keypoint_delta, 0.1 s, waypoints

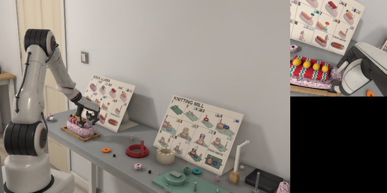R -301 647 1602, -8 99 14, 85 -1 53, 29, tips 21 32 177, 22 101 178, 9 61 105, -14 57 94, -30 56 84. Base. Camera 1552, 1 29 96, 100 -3 0

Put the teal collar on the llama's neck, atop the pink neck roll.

R503441495503500504495500499t500499500i500500500m500501500r500500499l500500500
